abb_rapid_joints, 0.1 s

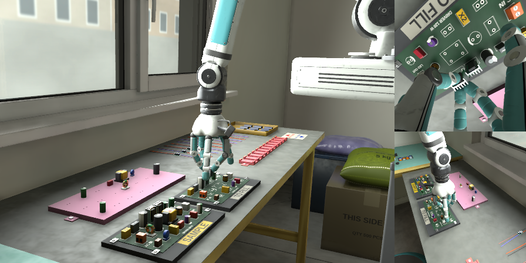R joints -25 44 124 -1 13 9, 423 169 47, 0 0 -100, 96 29 0, 10, tips 0 -14 146, 89 -29 145, 8 10 146, -7 10 146, -89 -29 145. Torso joints 762. Camera -272 999 348, 66 -73 -18, -74 -67 3
MoveAbsJ [-24.9,43.9,123.5,-0.5,12.7,8.8], vmax, fine, tool0;
g_MoveTo 10.1;
Set_thumb [0.0,-13.6,145.6];
Set_index [89.1,-28.9,145.4];
Set_middle [7.5,10.5,146.1];
Set_ring [-7.5,10.3,145.8];
Set_little [-89.1,-29.0,145.4];
Set_torso [762.4];

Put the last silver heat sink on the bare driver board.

MoveAbsJ [-24.9,45.0,123.0,-0.6,12.0,8.7], vmax, fine, tool0;
g_MoveTo 0.0;
Set_thumb [0.0,-1.7,138.6];
Set_index [88.8,-28.7,145.6];
Set_middle [2.9,1.5,140.6];
Set_ring [-3.2,1.5,140.8];
Set_little [-88.8,-28.8,145.6];
